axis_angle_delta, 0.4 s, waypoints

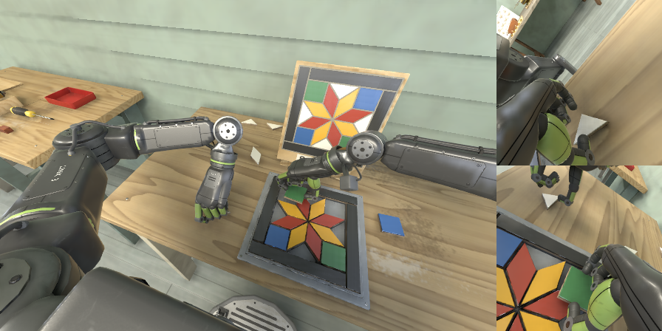R 431 1 26, -12 2 -99, 12 99 0, 29, tips 16 17 108, 16 77 108, 7 45 63, -10 43 56, -22 42 51. L 312 194 17, -3 -14 -99, 99 -16 0, 25, tips 16 -19 107, 17 -74 108, 7 -44 74, -10 -40 66, -21 -39 60. Base. Camera 99 28 475, 64 22 -73, 33 -94 0

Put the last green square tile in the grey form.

right position: -0.1 2.0 -0.3; rotation: -0.01 -0.02 1.00 6.6; gripper: 1.4; thumb: 0.1 1.5 -0.4; index: 0.2 -1.4 -0.5; middle: 0.0 -0.1 0.1; ring: 0.0 0.0 0.0; little: 0.1 0.0 0.0
left position: -0.1 0.0 0.1; rotation: 0.55 -0.51 0.66 0.2; gripper: 2.5; thumb: 0.0 0.0 0.0; index: 0.0 0.0 0.0; middle: 0.0 0.0 -0.1; ring: 0.0 0.0 0.0; little: 0.0 0.0 0.0
base: 0.0 0.0 0.0
